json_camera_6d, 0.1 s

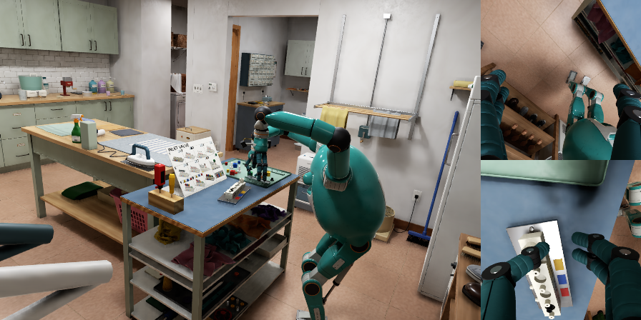R 79 81 2021, -9 95 30, 89 21 -40, 27, tips 0 -22 146, 12 21 147, -12 21 147. L 72 46 1363, -7 95 30, -17 -31 93, 126, tips 0 75 145, 12 -74 147, -12 -74 147. Base. Camera 1597, 7 -95 -29
{"right": {"position": [0.079, 0.081, 2.021], "rotation": [0.444, -0.228, 0.867, 0.891, 0.213, -0.400], "gripper": 0.027, "thumb": [0.000, -0.022, 0.146], "index": [0.012, 0.021, 0.147], "middle": [-0.012, 0.021, 0.147]}, "left": {"position": [0.072, 0.046, 1.363], "rotation": [-0.982, -0.017, -0.188, -0.174, -0.310, 0.935], "gripper": 0.126, "thumb": [0.000, 0.075, 0.145], "index": [0.012, -0.074, 0.147], "middle": [-0.012, -0.074, 0.147]}, "base": [0.000, 0.000, 0.000]}

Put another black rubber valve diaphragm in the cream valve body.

{"right": {"position": [0.117, 0.069, 2.069], "rotation": [0.483, -0.226, 0.846, 0.871, 0.216, -0.441], "gripper": 0.027, "thumb": [0.000, -0.022, 0.145], "index": [0.012, 0.022, 0.147], "middle": [-0.012, 0.021, 0.147]}, "left": {"position": [0.072, 0.047, 1.363], "rotation": [-0.982, -0.016, -0.188, -0.174, -0.308, 0.935], "gripper": 0.126, "thumb": [0.000, 0.075, 0.145], "index": [0.012, -0.074, 0.147], "middle": [-0.012, -0.074, 0.147]}, "base": [0.000, 0.000, 0.000]}
